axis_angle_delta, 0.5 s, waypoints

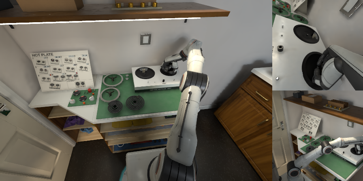R 764 -237 58, -5 -2 -100, 67 74 -4, 4, tips 25 48 154, 25 85 156, 9 61 103, -14 58 89, -31 57 80. Base. Head -7 46. Camera 22 145 631, 69 -8 -72, -12 -99 0

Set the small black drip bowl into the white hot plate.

position: 0.0 0.0 1.1; rotation: -0.56 0.82 -0.11 0.1; gripper: 0.4; thumb: 0.0 0.0 0.0; index: -0.1 0.1 0.0; middle: 0.0 0.0 0.3; ring: 0.0 -0.1 0.6; little: 0.1 -0.1 0.4
base: 0.0 0.0 0.0
